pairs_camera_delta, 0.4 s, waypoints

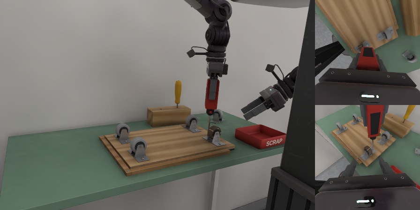R 309 28 871, -77 55 31, 22 -23 95, 70. L 196 -37 912, -5 97 25, 13 -24 96, 42. Base. Camera 371, 4 -97 -25

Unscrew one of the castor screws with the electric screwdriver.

R: position x=+0 y=+0 z=+1 | L: position x=-1 y=+9 z=+2 rotation rx=+0.4 ry=+0.1 rz=+0.1 grip=-10 | base forward=+0 left=+0 turn_left=+0.0
